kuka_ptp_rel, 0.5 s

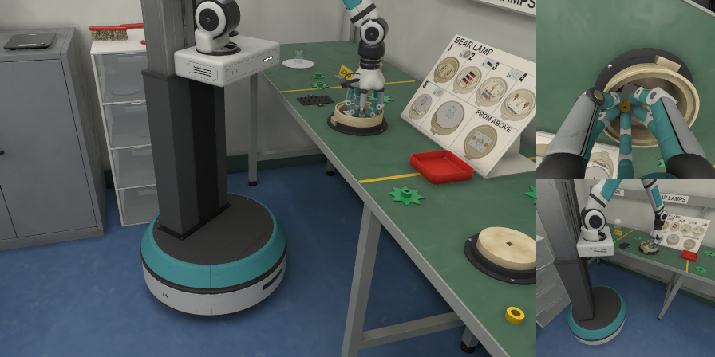R joints -14 29 112 0 39 -92, 539 118 848, 0 0 -100, -27 96 0, 24, tips 0 -19 147, 19 -6 146, 12 17 146, -12 17 146, -17 -5 145. Torso joints 631. Base. Camera 1034 -1137 1387, -48 71 -51, 82 57 2

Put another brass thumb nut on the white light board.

PTP_REL {A1 0.00, A2 -0.50, A3 -0.12, A4 0.00, A5 0.63, A6 0.00}
GRIP(24.7)
SET_thumb({thumb_x 0.0, thumb_y -1.0, thumb_z -0.5})
SET_middle({middle_x -0.4, middle_y -1.0, middle_z 0.1})
SET_ring({ring_x 0.4, ring_y -1.7, ring_z -0.1})
SET_little({little_x -2.0, little_y -0.9, little_z 0.4})
